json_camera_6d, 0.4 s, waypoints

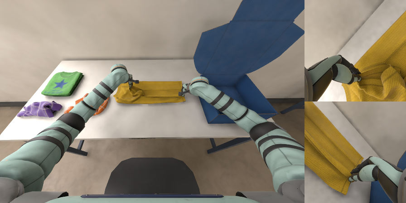R 203 -46 668, 0 58 82, -1 -82 58, 0, tips 14 35 106, 19 45 106, 7 45 105. L -142 -108 686, 0 58 81, 1 81 -58, 0, tips 11 -34 105, 18 -40 105, 3 -41 105. Base. Head 0 48. Camera 563, 0 -57 -82
{"right": {"position": [0.203, -0.046, 0.668], "rotation": [-1.000, 0.010, -0.003, -0.010, -0.817, 0.576], "gripper": 0.000, "thumb": [0.014, 0.035, 0.106], "index": [0.019, 0.045, 0.106], "middle": [0.007, 0.045, 0.105]}, "left": {"position": [-0.142, -0.108, 0.686], "rotation": [1.000, -0.011, 0.002, 0.010, 0.814, -0.581], "gripper": 0.000, "thumb": [0.011, -0.034, 0.105], "index": [0.018, -0.040, 0.105], "middle": [0.003, -0.041, 0.105]}, "base": [0.000, 0.000, 0.000], "head": [-0.001, 0.836]}

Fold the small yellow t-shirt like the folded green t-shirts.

{"right": {"position": [0.202, -0.047, 0.677], "rotation": [-1.000, 0.010, -0.002, -0.010, -0.818, 0.575], "gripper": 0.000, "thumb": [0.019, 0.076, 0.082], "index": [0.015, 0.019, 0.092], "middle": [0.004, 0.033, 0.099]}, "left": {"position": [-0.142, -0.108, 0.711], "rotation": [1.000, -0.011, 0.001, 0.009, 0.817, -0.576], "gripper": 0.000, "thumb": [0.018, -0.071, 0.083], "index": [0.014, -0.016, 0.090], "middle": [0.004, -0.029, 0.099]}, "base": [0.000, 0.000, 0.000], "head": [0.000, 0.836]}
